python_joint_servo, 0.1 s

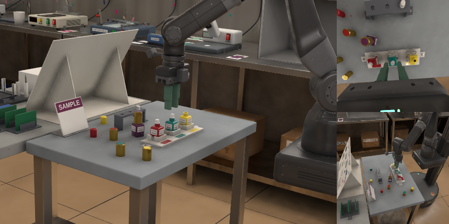R joints -29 33 93 0 53 -148, 492 161 898, 0 0 -100, -5 -100 0, 25. Torso joints 408. Base. Camera -339 1556 1330, 50 -82 -27, -85 -52 4
arm.servo_j([-0.498, 0.579, 1.625, -0.001, 0.933, -2.590])
arm.gripper.move(0.025)
torso.move(0.408)
base.move(0.000, 0.000, 0.000)

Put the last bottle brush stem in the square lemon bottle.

arm.servo_j([-0.434, 0.615, 1.495, 0.000, 1.028, -2.654])
